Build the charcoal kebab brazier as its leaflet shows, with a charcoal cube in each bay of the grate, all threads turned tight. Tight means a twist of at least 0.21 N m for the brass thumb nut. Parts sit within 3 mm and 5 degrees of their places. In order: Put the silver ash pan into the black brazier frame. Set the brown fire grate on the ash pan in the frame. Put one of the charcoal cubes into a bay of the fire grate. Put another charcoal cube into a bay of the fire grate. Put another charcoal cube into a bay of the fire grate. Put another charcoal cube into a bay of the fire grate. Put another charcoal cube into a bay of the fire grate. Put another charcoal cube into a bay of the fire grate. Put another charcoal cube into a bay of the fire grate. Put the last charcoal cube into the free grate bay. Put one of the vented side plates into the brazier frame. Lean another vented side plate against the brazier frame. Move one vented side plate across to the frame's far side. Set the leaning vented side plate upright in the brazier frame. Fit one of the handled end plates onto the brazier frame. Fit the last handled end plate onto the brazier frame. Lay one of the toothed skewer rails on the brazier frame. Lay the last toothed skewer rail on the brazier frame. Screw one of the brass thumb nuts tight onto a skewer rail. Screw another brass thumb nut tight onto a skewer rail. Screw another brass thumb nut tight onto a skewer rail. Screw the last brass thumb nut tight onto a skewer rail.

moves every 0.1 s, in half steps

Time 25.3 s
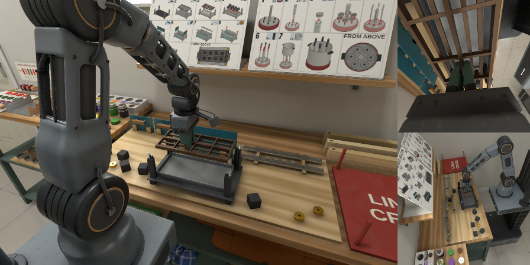C531 R486597402500600501466501406006e456496340

hold
hold
hold
R500508500
R500520500
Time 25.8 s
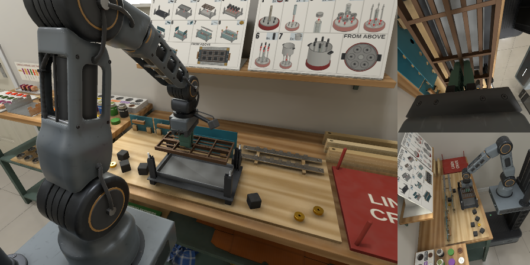C531 R486599402499600501466501406006e457497341

R500532500
R500538498
R500552498
R502560500
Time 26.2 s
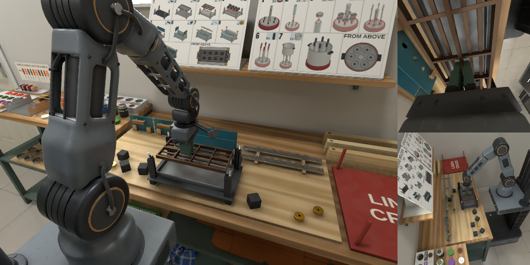C531 R486608402499600501466501406006e460499347

R502558500
R500550498
R500534498
R500520500
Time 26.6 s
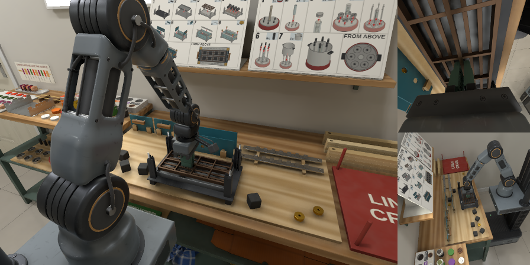C531 R486620402499600501466501406006e463503355

R500508500
hold
hold
R500500500498500500540
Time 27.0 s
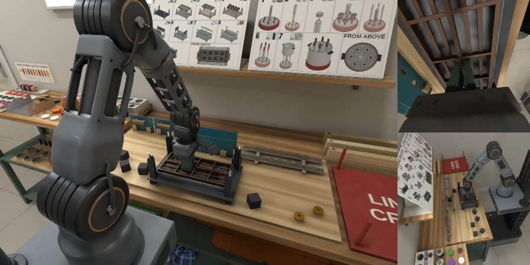C531 R486621402500600501466501406006e464503356

R500500500498500500540
R500500500500500500540
R500500500500500500540
R500500498500500500536
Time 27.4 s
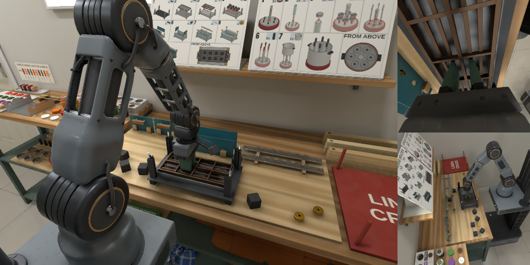C531 R486621402500600501466500406028e464504356

hold
R500500500
hold
hold
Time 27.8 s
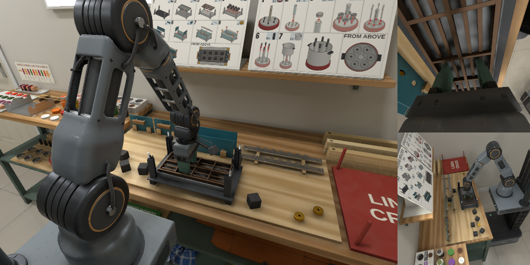C531 R486621402500600501466500406051e464504356

hold
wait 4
R500496500
R496482502
R488466505
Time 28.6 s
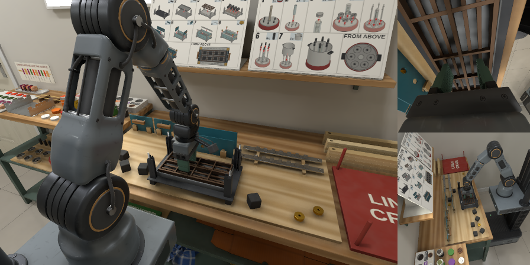C531 R486619402500600501466501406051e463503355

R469454512
R448454522
R426466530
R412480535500502500500
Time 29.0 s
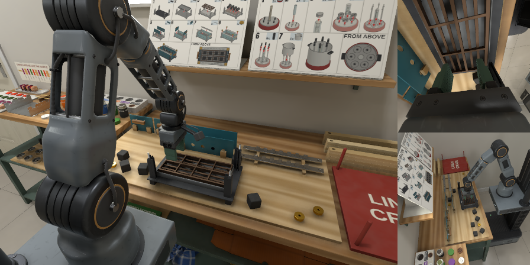C531 R473611407500600501466501406051e457500350

R405492540
R403500542500502500500
R401504542
R401506540500502502500
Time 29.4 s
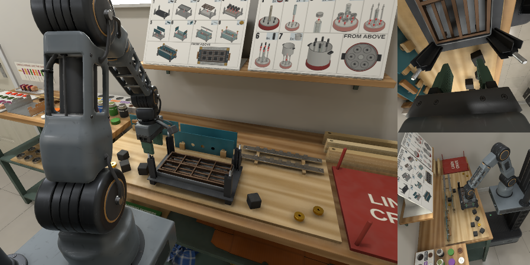C531 R452610415500600500464501407051e449501354

R403504540
R403506542500502502500
R403506542500502500500
R405508540500502500500
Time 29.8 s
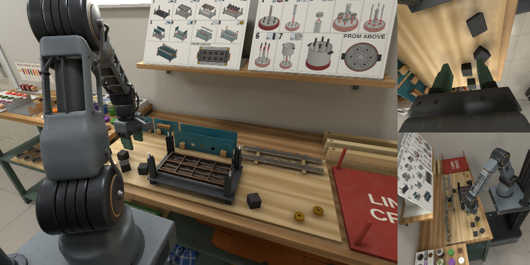C531 R431611424500600500463500407051e442504360

R413518537
R426528532502502502500
R455536520
R481538508
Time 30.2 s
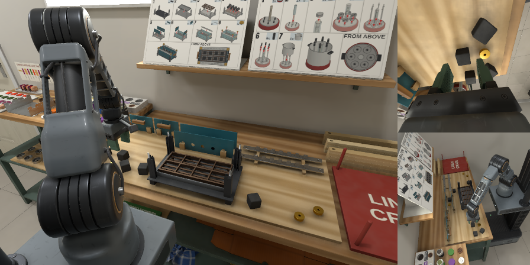C531 R418616429500600500462500407051e435510367

R496524502
hold
R500500500500500500500
hold
